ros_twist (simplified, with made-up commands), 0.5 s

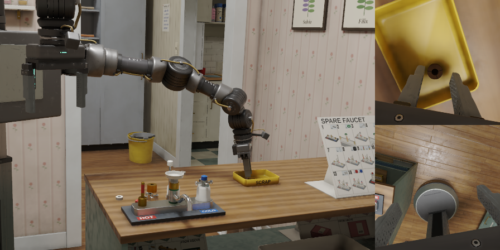R 600 -156 397, 0 0 -100, 0 -100 0, 110. L 484 765 39, 18 10 -98, 48 -88 0, 37. Base. Camera 1433 -717 550, -64 75 -19, 76 65 4

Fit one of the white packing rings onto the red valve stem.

right_twist: {linear: {x: 0.000, y: 0.000, z: 0.000}, angular: {x: 0.00, y: 0.00, z: 0.00}}
right_gripper: {position: 0.110}
left_twist: {linear: {x: -0.008, y: -0.207, z: 0.088}, angular: {x: 0.01, y: 0.00, z: 0.00}}
left_gripper: {position: 0.037}
cmd_vel: {linear: {x: 0.000, y: 0.000}, angular: {z: 0.000}}
